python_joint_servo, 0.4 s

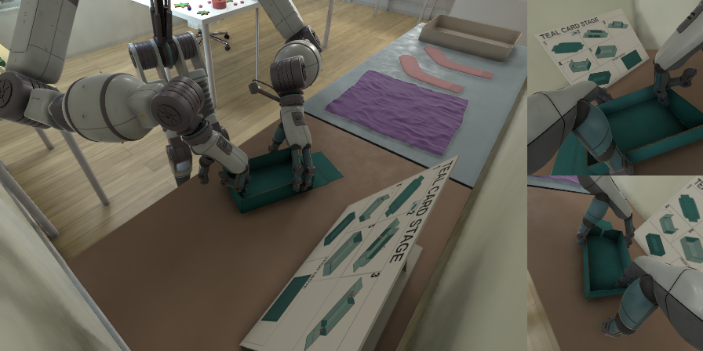R joints 53 38 -39 104 51 -80 -4, 660 -163 47, -17 -15 -97, 69 68 -22, 51, tips 23 10 153, 22 108 156, 8 55 93. L joints 48 28 -45 107 21 -66 49, 695 8 39, 5 -26 -97, -99 12 -8, 119, tips 20 14 150, 31 -135 150, 7 -134 153. Torso joints 496. Base. Camera 1135 -379 596, -57 41 -71, 57 82 2
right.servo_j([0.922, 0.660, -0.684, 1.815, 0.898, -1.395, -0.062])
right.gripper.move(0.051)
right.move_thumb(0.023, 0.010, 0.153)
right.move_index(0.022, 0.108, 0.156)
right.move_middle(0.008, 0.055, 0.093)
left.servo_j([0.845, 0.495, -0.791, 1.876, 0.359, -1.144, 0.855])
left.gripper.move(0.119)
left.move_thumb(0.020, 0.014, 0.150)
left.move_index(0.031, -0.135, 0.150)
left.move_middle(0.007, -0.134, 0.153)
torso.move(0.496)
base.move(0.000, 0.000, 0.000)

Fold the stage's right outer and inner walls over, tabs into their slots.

right.servo_j([0.947, 0.665, -0.698, 1.795, 0.914, -1.445, -0.081])
right.gripper.move(0.037)
right.move_thumb(0.022, 0.010, 0.154)
right.move_index(0.021, 0.102, 0.155)
left.servo_j([0.839, 0.496, -0.791, 1.872, 0.352, -1.135, 0.856])
left.gripper.move(0.114)
left.move_thumb(0.018, 0.004, 0.151)
left.move_index(0.030, -0.124, 0.153)
left.move_middle(0.007, -0.126, 0.154)
